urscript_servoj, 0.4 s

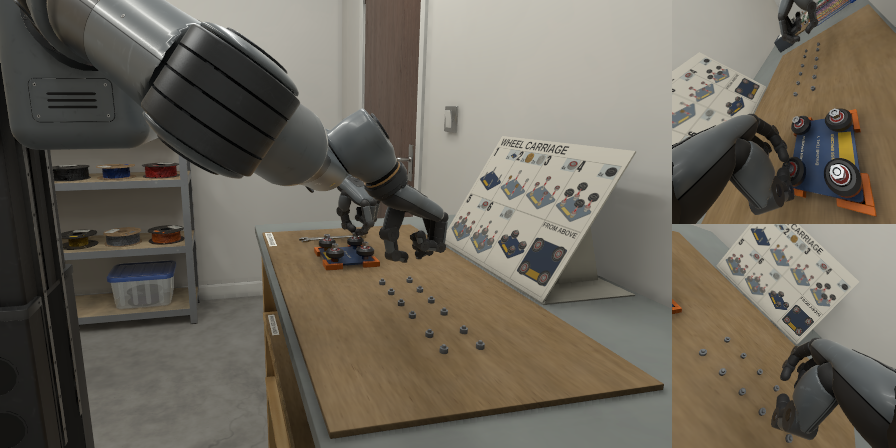R joints 39 60 -70 124 20 -63 73, 510 -110 999, 0 0 -100, 98 19 0, 8, tips 17 29 108, 25 64 109, 6 43 75, -13 40 66. L joints 6 56 -24 113 66 -54 -22, 504 242 954, 0 -1 -100, -62 78 -1, 1, tips 16 -33 108, 25 -55 109, 6 -45 64, -14 -42 57. Torso joints 810. Base. Camera 243 -835 1243, 19 95 -23, 98 -19 0
servoj([0.6732, 1.0556, -1.2140, 2.1586, 0.3535, -1.1010, 1.2702]) # right
rq_move(233) # right
set_thumb([0.017, 0.029, 0.108]) # right
set_index([0.025, 0.064, 0.109]) # right
set_middle([0.006, 0.043, 0.075]) # right
set_ring([-0.013, 0.040, 0.066]) # right
servoj([0.1004, 0.9805, -0.4203, 1.9677, 1.1557, -0.9379, -0.3909]) # left
rq_move(252) # left
set_thumb([0.016, -0.033, 0.108]) # left
set_index([0.025, -0.055, 0.109]) # left
set_middle([0.006, -0.045, 0.064]) # left
set_ring([-0.014, -0.042, 0.057]) # left
set_torso([0.810])
set_base([0.000, 0.000, 0.0000])

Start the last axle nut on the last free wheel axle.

servoj([0.6749, 1.0522, -1.2148, 2.1541, 0.3556, -1.1007, 1.2688]) # right
rq_move(232) # right
set_thumb([0.017, 0.028, 0.108]) # right
set_ring([-0.013, 0.040, 0.067]) # right
servoj([0.2938, 0.9711, -0.4759, 1.7759, 1.5246, -1.1743, -0.9994]) # left
rq_move(254) # left
set_thumb([0.018, -0.042, 0.104]) # left
set_index([0.024, -0.047, 0.103]) # left
set_ring([-0.013, -0.042, 0.057]) # left
set_base([0.000, 0.000, -0.0003])
